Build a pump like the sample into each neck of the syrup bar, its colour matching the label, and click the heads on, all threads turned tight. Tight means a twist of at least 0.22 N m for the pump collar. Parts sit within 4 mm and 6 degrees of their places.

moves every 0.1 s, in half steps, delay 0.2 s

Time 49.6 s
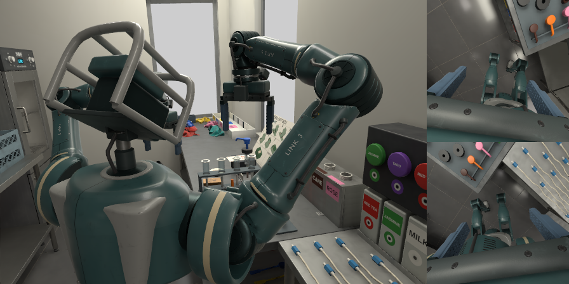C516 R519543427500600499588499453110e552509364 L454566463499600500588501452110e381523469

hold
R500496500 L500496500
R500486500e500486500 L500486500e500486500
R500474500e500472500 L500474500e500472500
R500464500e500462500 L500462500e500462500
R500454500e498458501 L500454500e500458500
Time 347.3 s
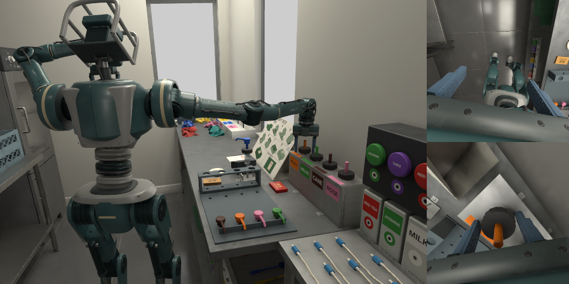C516 R601602554500600500597500476064e535547518 L371527586499600500600501491110e302484563

R500500500500422500500
R500500500500458500500
R500500500500488500500
hold
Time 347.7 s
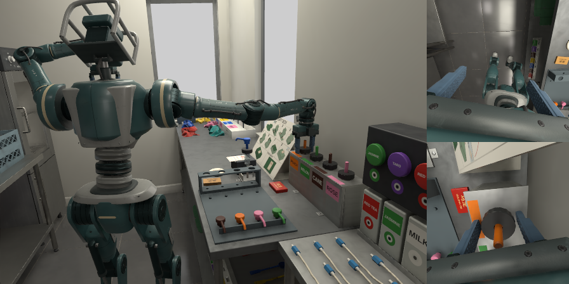C516 R601602554500600500594500534064e535547518 L371527586499600500600501491110e302484563

hold
R500500500502500499485
hold
R500500500500500500500
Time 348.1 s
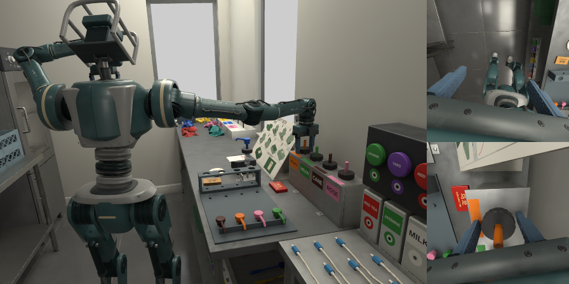C516 R601603554500600500593500536064e535547518 L371527586499600500600501491110e302484563

hold
R499498498500512500500
R499500498498542501500
R500500500498572501500
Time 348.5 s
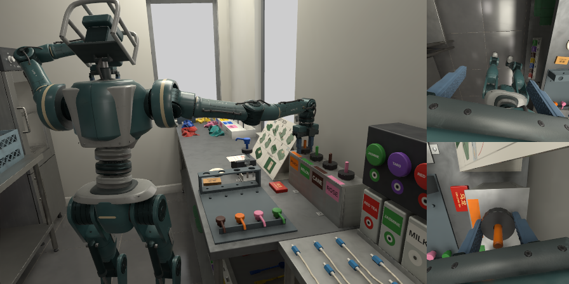C516 R601603554500600500594500535052e535547518 L371527586499600500600501491110e302484563

R498500501500582500500
R497500499500584500500
R497500499498586501500
R497500499498574501500
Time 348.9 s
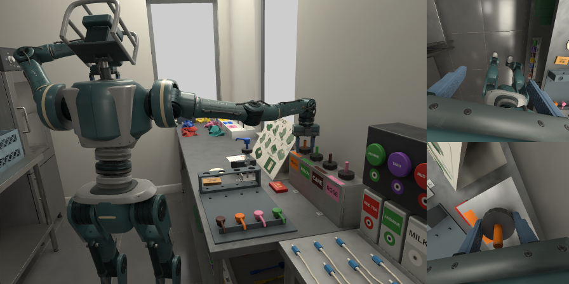C516 R601603554501600500599499484052e535547518 L372527586499600500600501491110e302484563

R497500499500542500500
hold
hold
R500498500500500500500
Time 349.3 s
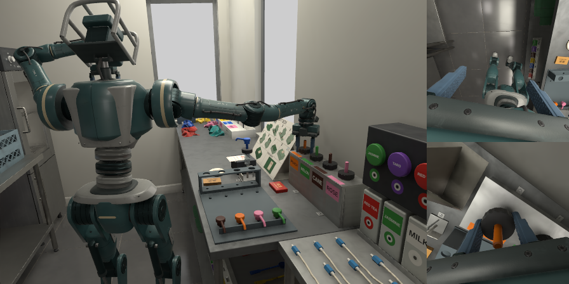C516 R601603554501600500583500444052e535547517 L372527586499600500600501491110e302484563

hold
hold
hold
hold
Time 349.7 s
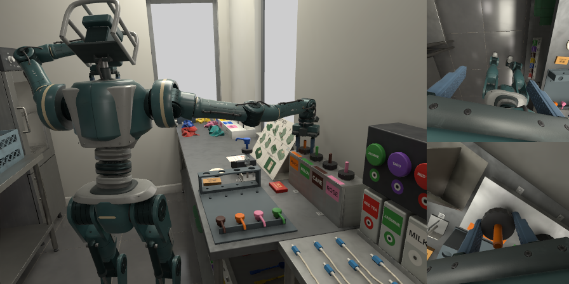C516 R601603554501600501582500443052e535547518 L371527586499600500600501491110e302484563

R499498498500500500512
hold
hold
hold
R498502501500478500500
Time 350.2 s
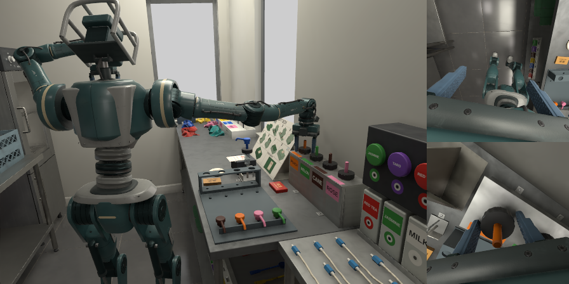C516 R601602554501600500582500443064e535547517 L371527586499600500600501491110e302484563

R498502501501444502500
R498500501501424502500
R499500503500418500500
R500500500499416498500
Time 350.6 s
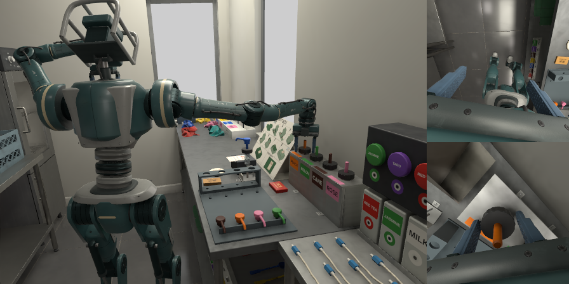C516 R601603554500600501595500468064e535547518 L371527586499600500600501491110e302484563

R500500500500416500500
R500500500500434500500
R500500500500470500500
R500500500500494500500
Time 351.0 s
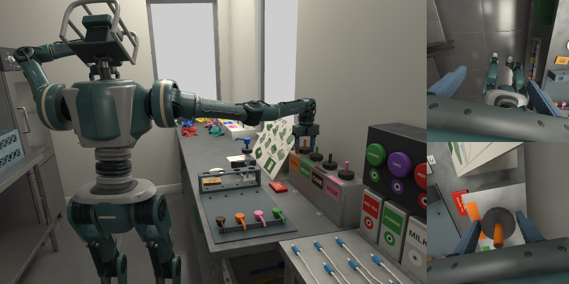C516 R601603554500600500596500528064e535547518 L371527586499600500600501491110e302484563

R500500500
hold
R500500500500500500484
hold
hold
